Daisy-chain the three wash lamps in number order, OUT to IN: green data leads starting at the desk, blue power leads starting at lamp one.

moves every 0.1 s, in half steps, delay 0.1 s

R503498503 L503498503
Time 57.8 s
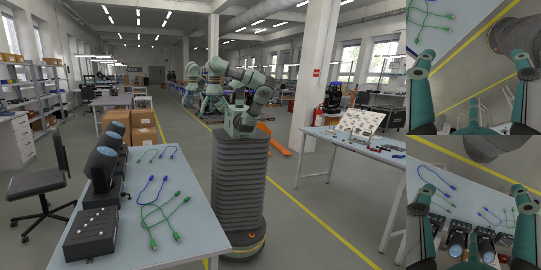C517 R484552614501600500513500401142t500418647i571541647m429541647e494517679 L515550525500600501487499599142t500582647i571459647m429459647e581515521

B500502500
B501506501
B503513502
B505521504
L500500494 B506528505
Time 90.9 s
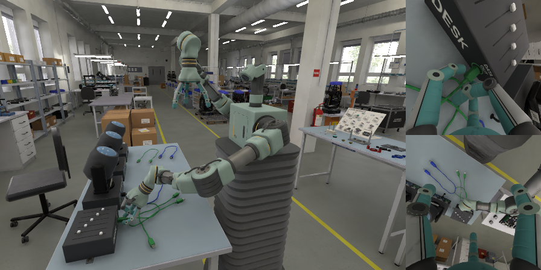C517 R486531476501600500527500404142t500418647i571541647m429541647e486496541 L414650443438577482426436480036t500472602i521487647m478487646e505587412

L552442508500482500500
L568436506500464500500
L570446497500444500500
L560464492500432500500
L548484485500424500500
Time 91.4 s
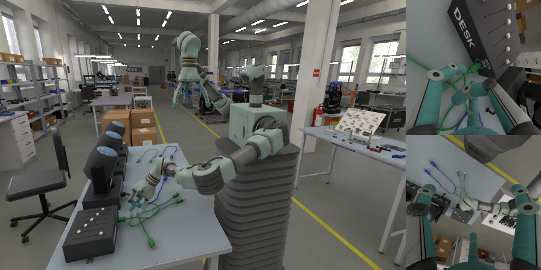C517 R486530475501600500527500404142t500418647i571541647m429541647e487496541 L426640442444577468434436462036t500472602i521487647m478487646e505582410

L538494481500420500500
L533500478500418500500
L533502476500418500500
L535504476498418501500
L535504476498418501500
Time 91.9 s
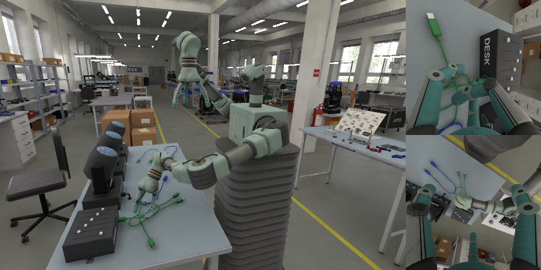C517 R485531476501600500527500404142t500418647i571541647m429541647e487496541 L433640437470577444464436432036t500472602i521487647m478487646e499583420

L535506476498420501500
L533506476500420500500
L532508474500420500500
L534510474500420500500
L532510474500422500500
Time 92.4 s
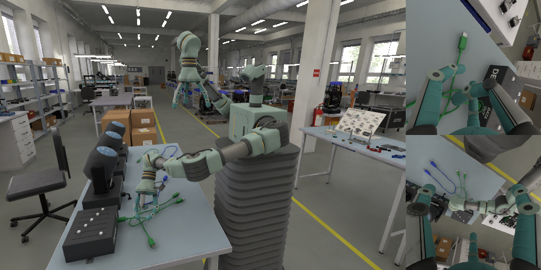C517 R486531476501600500527500404142t500418647i571541647m429541647e487496541 L440642432501577436501436423036t500472602i521487647m478487646e494581429

L531508477498430501500
L524504481498444501500
L519502486501462502500
L513500494501478502500
L508498498
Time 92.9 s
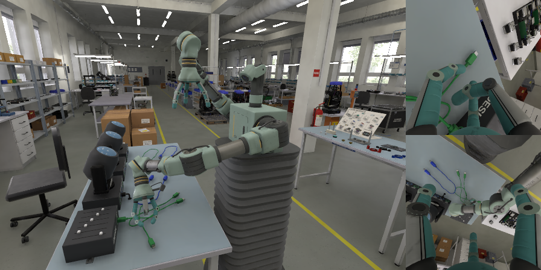C517 R486531476501600500527500404142t500418647i571541647m429541647e487496541 L445644428528577442533436431036t500472602i521487647m478487646e492580435

hold
L504496501
hold
hold
L508506492500496500500
